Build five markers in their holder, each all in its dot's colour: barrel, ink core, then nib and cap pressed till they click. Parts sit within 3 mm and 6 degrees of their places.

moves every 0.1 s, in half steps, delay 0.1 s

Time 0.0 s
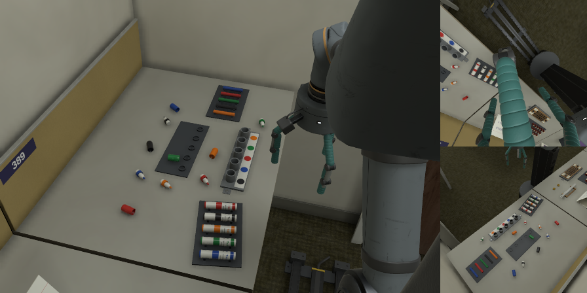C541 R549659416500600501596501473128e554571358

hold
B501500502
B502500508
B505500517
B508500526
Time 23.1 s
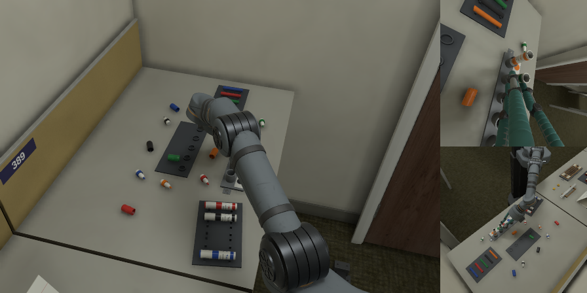C541 R520720517540574554545433559027e511643426

hold
R498494496
R491482488
R486476473495504509500
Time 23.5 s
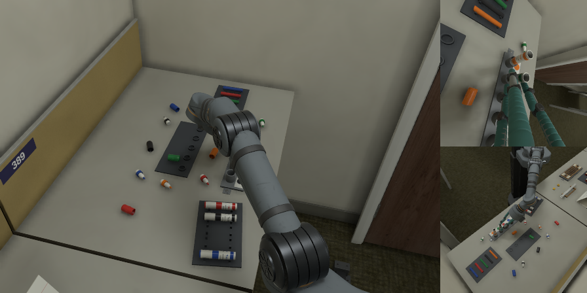C541 R520719517540574554545433559035e511643426

R489482456487512525500
R495492443482518538500
R499500432475520546500
R499502425473522549497
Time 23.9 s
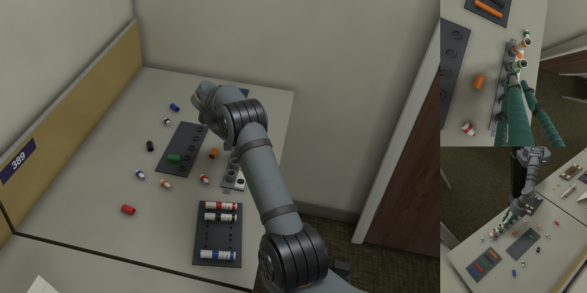C541 R518715507529585544562448559035e514633423

R499504420472524551500
R499506417472526551500
R501506417472526551500
R501508417472526551500
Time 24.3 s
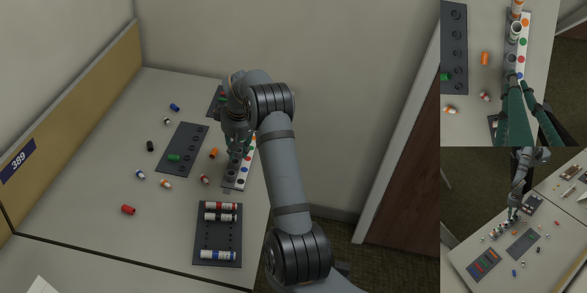C541 R518716490501597524584486552032e526621421

R501508417472526551500
R501508417471528552500e566486495
R500508416471528552500
R498510415472528551500
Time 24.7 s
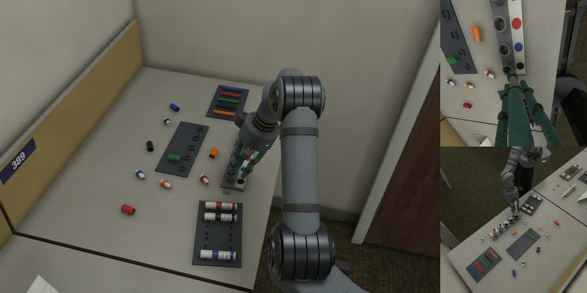C541 R518718473469595508590527533032e539614418

R500512416473528552500
R501514421473528552500
R498514433477528549500
R495512455482522538500
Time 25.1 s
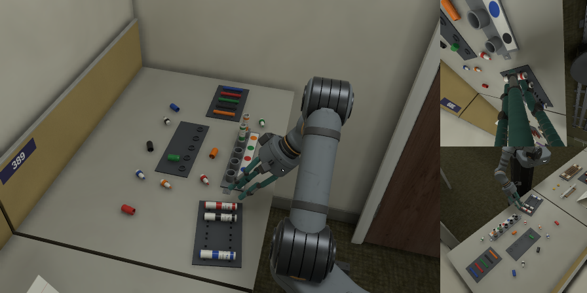C541 R518721455437578502578562507032e554616419

R495508478489512522500
R495506492495504509500
hold
R500500500500500500500
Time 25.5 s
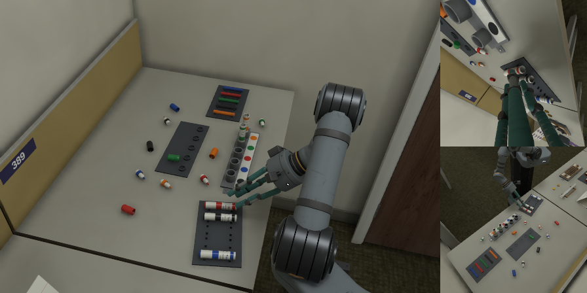C541 R517723451427568503568573497032e562621421

R500500500
hold
R491506499
R480518502500504500500
R470528503
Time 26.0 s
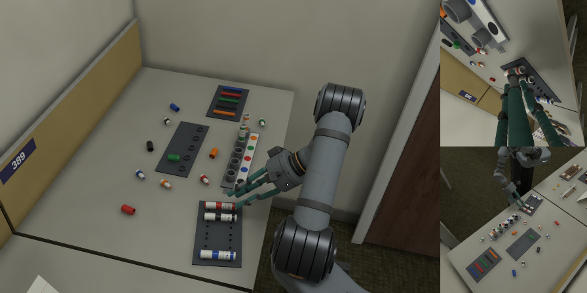C541 R516723451427568503568573497032e561621421

R467532501
R471526501
R481518500
R490508501500502500491
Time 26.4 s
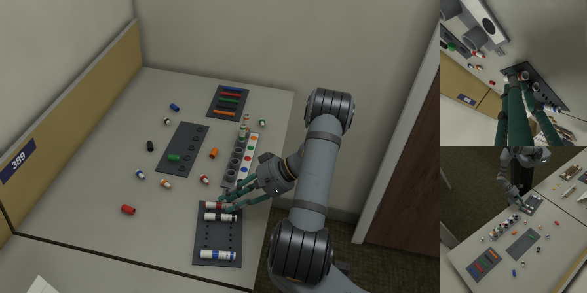C541 R510729451427568504568573496032e557625423

hold
hold
hold
hold
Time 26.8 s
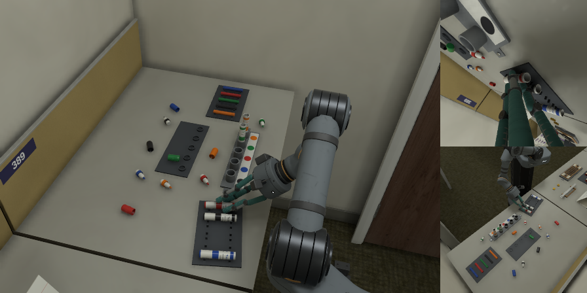C541 R509730451427568505568573495026e556626424

hold
R500492500500500500506
R500476500
R502464508503494490500
R503462523510482476500
